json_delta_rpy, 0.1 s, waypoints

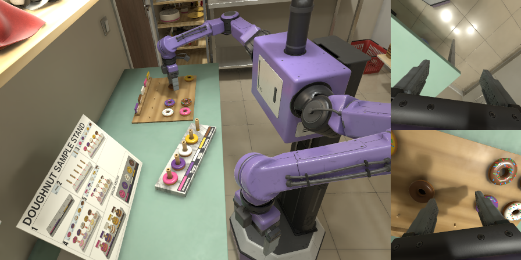R 437 -468 77, 0 1 -100, -20 98 1, 70. L 334 440 171, 0 0 -100, -34 94 0, 94. Base. Camera 472 741 780, -7 -76 -65, -98 18 -10

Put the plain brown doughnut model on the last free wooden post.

{"right": {"position": {"x": 7.0, "y": -72.5, "z": -10.0}, "rotation": {"roll": -0.8, "pitch": 0.4, "yaw": 0.1}}, "left": {"position": {"x": -0.8, "y": -0.5, "z": -1.0}, "rotation": {"roll": -0.2, "pitch": 0.0, "yaw": -0.4}}, "base": {"forward": 0.2, "left": 0.1, "turn_left": 0.1}}
